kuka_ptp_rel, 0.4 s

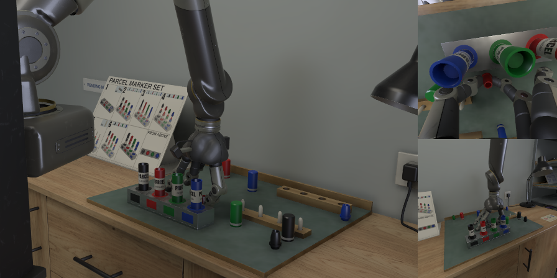R joints 30 43 2 119 -1 21 -93, 472 -200 49, 3 4 -100, 58 82 6, 13, tips 0 -20 174, 30 110 169, 0 17 177, -30 115 166. Torso joints 860. Base. Camera -653 -564 480, 93 29 -23, 31 -95 2

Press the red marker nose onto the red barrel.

PTP_REL {A1 -0.17, A2 -10.07, A3 0.96, A4 2.82, A5 -3.85, A6 8.39, A7 -2.94}
GRIP(0.0)
SET_thumb({thumb_x 0.0, thumb_y -17.7, thumb_z 14.5})
SET_index({index_x 0.0, index_y -7.6, index_z 5.7})
SET_middle({middle_x 0.0, middle_y 22.9, middle_z 24.6})
SET_ring({ring_x 0.0, ring_y -6.9, ring_z 3.9})
